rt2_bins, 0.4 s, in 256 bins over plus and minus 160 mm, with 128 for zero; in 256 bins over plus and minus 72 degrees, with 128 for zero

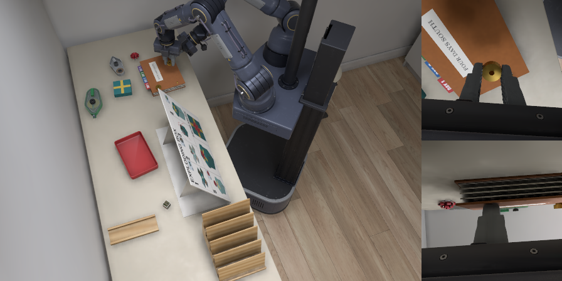R 533 44 44, 54 68 -49, -78 62 0, 0. L 487 131 111, 0 0 -100, -97 -23 0, 23. Base. Camera -200 1134 1394, 23 -47 -85, -90 -44 0

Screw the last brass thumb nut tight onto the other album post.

0 128 128 128 128 128 128 254 88 157 103 128 128 172 255 128 128 128
